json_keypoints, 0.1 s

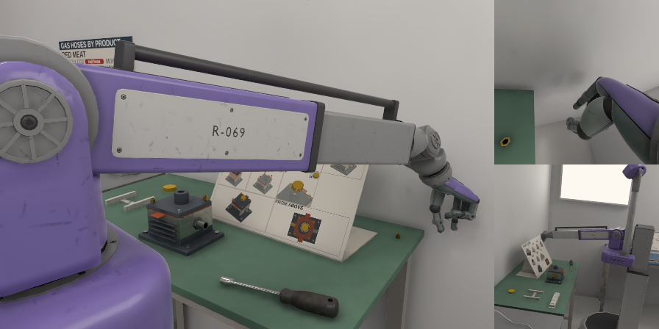R 881 -84 872, 0 0 -100, 86 -50 0, 5, tips 15 30 122, 15 65 123, 6 36 87, -9 31 78, -19 32 70. Base. Camera -26 -375 1235, 67 70 -25, 72 -69 -1
{"arm": {"points": [880.8, -83.6, 991.8, 869.8, -77.3, 871.8, 891.6, -90.0, 871.8], "thumb": [15.1, 30.5, 121.6], "index": [15.3, 65.0, 122.6], "middle": [6.0, 36.4, 86.7], "ring": [-8.6, 31.3, 78.3], "little": [-18.6, 32.1, 70.3]}, "base": [0.0, 0.0, 0.000]}

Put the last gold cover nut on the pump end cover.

{"arm": {"points": [879.4, -81.9, 991.9, 867.6, -77.0, 872.0, 890.6, -87.2, 871.9], "thumb": [15.5, 31.2, 122.1], "index": [15.5, 65.6, 122.9], "middle": [5.7, 36.7, 86.9], "ring": [-8.7, 30.3, 77.2], "little": [-18.0, 32.0, 70.2]}, "base": [0.1, -0.1, 0.000]}
